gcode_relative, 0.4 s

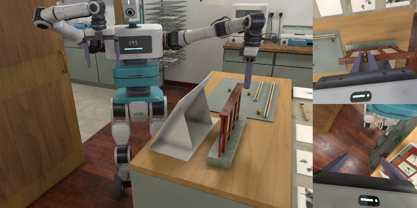R 346 -135 327, 0 0 -100, 0 100 0, 128. L 537 500 268, 0 0 -100, 90 -43 0, 20. Base. Camera 1552 88 663, -91 2 -42, 3 100 -3

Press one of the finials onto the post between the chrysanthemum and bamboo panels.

T2 G91 G1 X50.1 Y-67.2 Z16.9 A-0.1 B0.2 C-2.4 S0.1
